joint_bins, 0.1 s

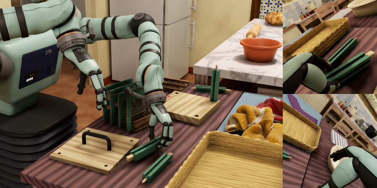R joints 130 85 -89 107 -131 103 -139, 570 -295 244, -1 0 -100, 91 -41 -1, 81, tips 13 -10 103, 18 89 104, 3 90 105. L joints 116 33 -103 79 90 -37 80, 635 -75 33, -10 -29 -95, -95 32 0, 17, tips 13 -24 104, 17 -54 105, 4 -54 105. Torso joints 128. Base. Camera 1040 -937 564, -43 82 -37, 88 47 0

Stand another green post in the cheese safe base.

129 128 128 128 128 129 127 255 128 128 128 128 128 128 128 128 128 137 132 126 132 136 128 121 6 128 128 128 128 128 128 128 128 128 127 128 128 128
